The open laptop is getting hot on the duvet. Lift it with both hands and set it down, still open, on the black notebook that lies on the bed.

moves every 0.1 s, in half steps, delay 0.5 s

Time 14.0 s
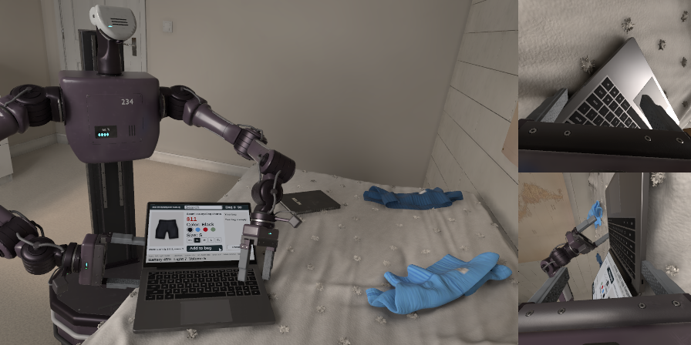C521 R440636438597515518486599499110e309593461 L507646442492586449448453429110e498591550

L466480491
R529476516
hold
hold
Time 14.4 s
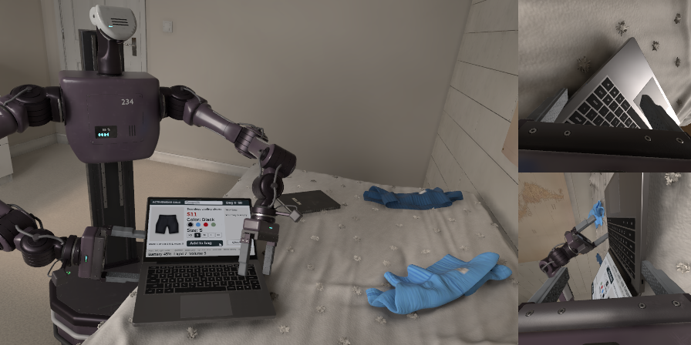C521 R440631438597515518485599498110e308591461 L507641442492586449448453429110e499589550

R531464522e525512494 L468474497
R534454529 L472464506497498512500
R542448539501496482500 L479458518497496512500
R546452548501494482500 L483464528
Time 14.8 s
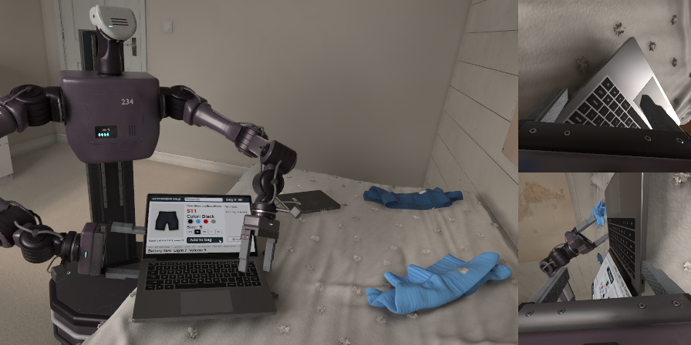C521 R440629438597515518485599498110e307590461 L507639442492586449448453429110e499588550

R552460556503494480500 L490474540497496512500
R558470567503494480500 L497482550497494512500
R562476579501492482500 L502486563497492512500
R565474586501492482500 L507486572495492514500
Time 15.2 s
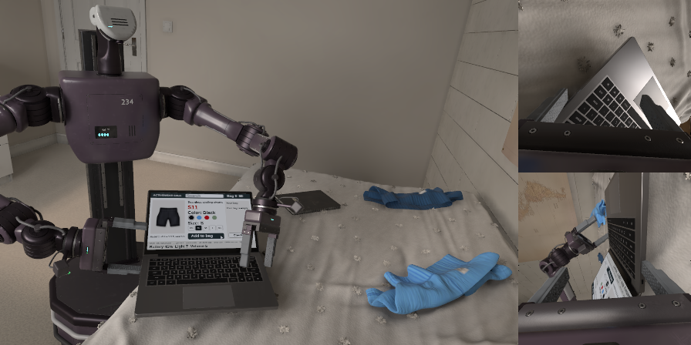C521 R441626440597515518485599498110e307588460 L508636444493586449448453429110e500587551

R567474590504492482500 L508486577495492514500
R567474590504492482500 L509486576497492512500
R566476588503492480500 L508488574497492512500
R566476588504492479500 L508490574497492512500
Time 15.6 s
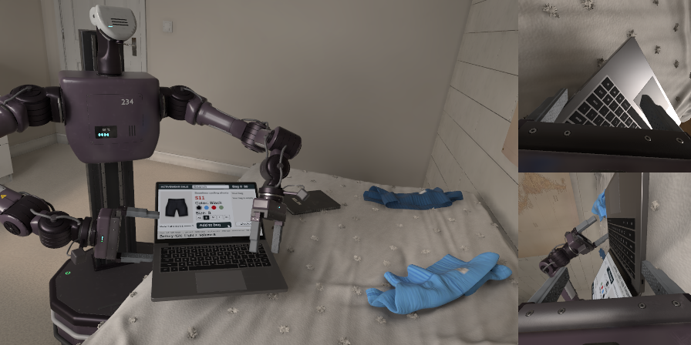C521 R447624450597514522486599497110e309588460 L514633456495586449450454427110e504587560

R566474588506492481500e567534500 L508490574497494512500
R564472589504492482500 L508488574497494512500
R564472589504492482500 L508488574497492512500
R564474589506492481500 L508490574496492511500
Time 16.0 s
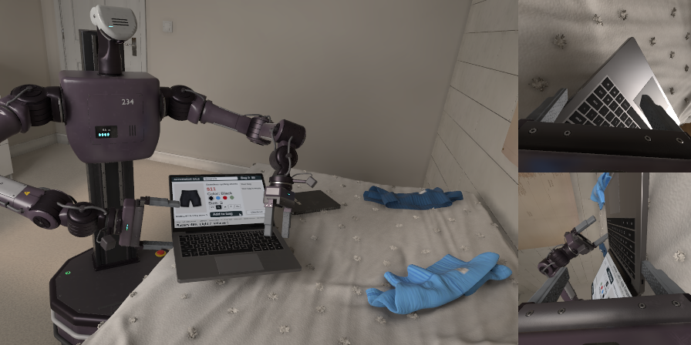C521 R456624465596514526487599496110e315591459 L523632474498586449453454425110e507586578

R564474589506492481500 L510490573494492512500
R564474589506492481500 L510490573495492514500
R564472589506492481500 L510492573495492514500
R564472589507492482500e580532520 L507494572495492514500
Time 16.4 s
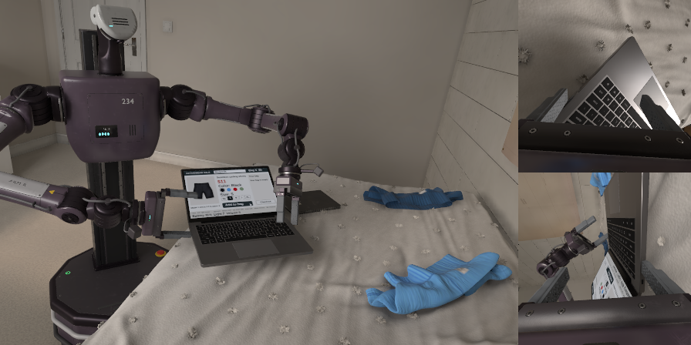C521 R465624481594513531488599496110e324594458 L531632493501586449456455423110e506580596

R563472590507492482500e582530523 L507494572496492515500
R563470590507492482500 L508492571496492515500
R564470589507494482500 L507494570495492514500
R564470589507494482500 L509494568495492514500
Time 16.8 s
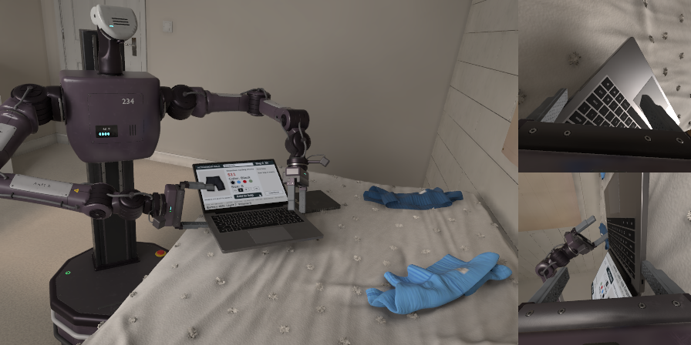C521 R474624496593512535489599496110e334599459 L540631512505586449459455421110e502567612

R563470590508492484500 L507494570496492515500
R563470590508492484500 L509496568494492515500
R563470590508492484500 L509496568494492515500
R563472590508492484500 L510496567494492515500e491500512
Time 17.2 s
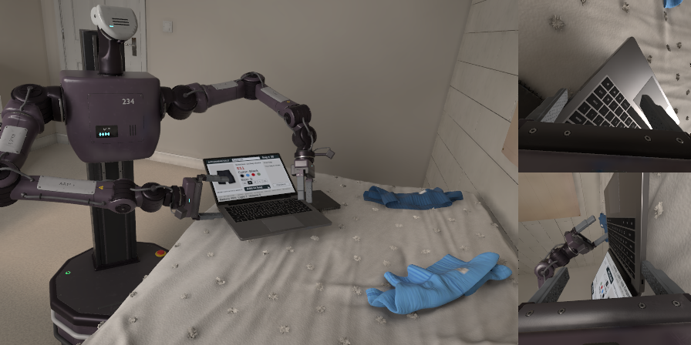C521 R484623512591512540489599495110e347602461 L549630531507586449463455419110e496553622

R562474589508494484500 L511498564494490515500
R560478587510494483500 L508502561494490515500
R554482579510494483500 L503508550
R547486570508494484500 L497514540494494515500
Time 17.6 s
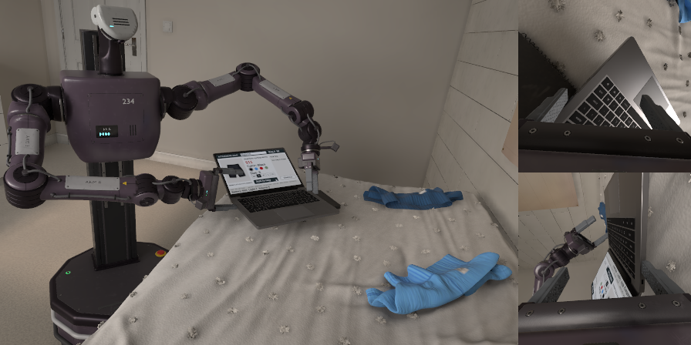C521 R494623527589512544489599495110e360604467 L557630549510586449467455417110e490546626

R540492560 L492518526494494515500
R535496554 L488522517494494515500
R530500543511498484500 L484528505
R524502532 L478530494
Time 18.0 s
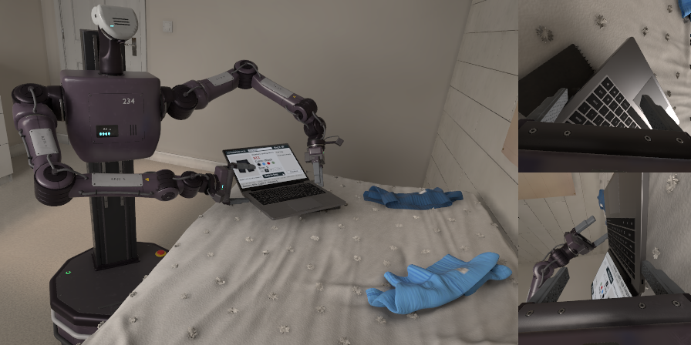C521 R503624542587512548490599494110e373606475 L566631567512586450471455416110e487544629

R519502526e523516540 L474526485
R515496524 L470522480
R516490521 L470518477
R516488521 L470514477
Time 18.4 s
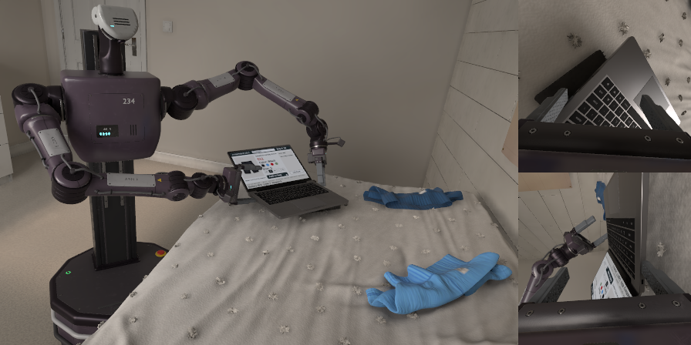C521 R508628551586512550490599493110e380607482 L570635577514586451473455415110e488545629

L472508479
hold
hold
R516482521508498487500 L478506484492498513500
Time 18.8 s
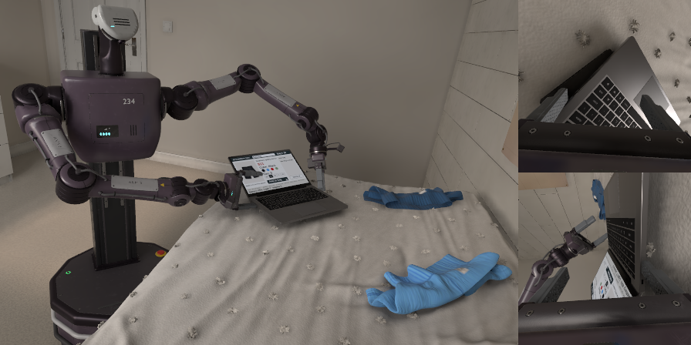C521 R509634552585512551489599494110e382609485 L571641578513586451473455415110e489547628

R514486519506498491500 L486506491494498512500
R515488516504500495500 L495504496494498509500
R514492515502500496500 L505504504496498505500
R507494510502500496500 L512502509498498501500
R496494501 L510498510498500501500
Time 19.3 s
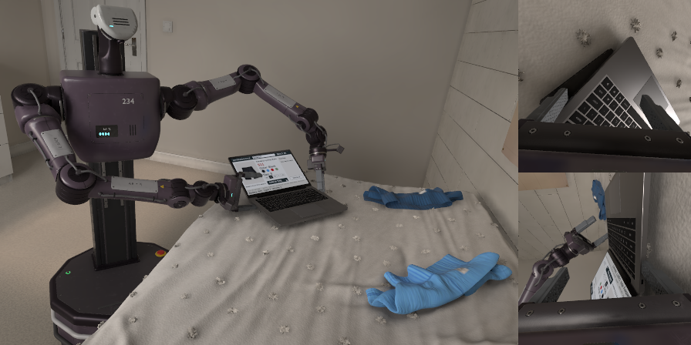C521 R509635552586512551490599494110e382609485 L571642578514586451473456415110e490548627

R489486496503500498500 L510488513
R484478492502500499500 L509480516
R476462488 L506462521
R468448484 L502446526
